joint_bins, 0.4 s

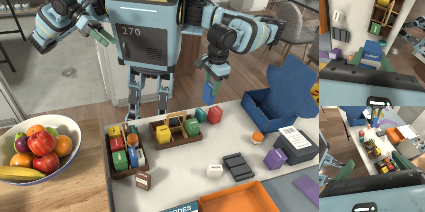R joints 72 36 -35 129 -86 78 -29, 351 -43 394, 8 81 -58, 91 18 38, 110. L joints 100 73 -77 117 -86 100 -10, 379 374 275, 0 1 -100, -82 -58 -1, 48. Torso joints 501. Base. Camera 1069 342 786, -71 -18 -68, -25 97 1

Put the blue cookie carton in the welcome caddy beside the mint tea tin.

129 128 128 128 128 128 128 255 136 123 117 144 132 123 209 88 128 128 128 128
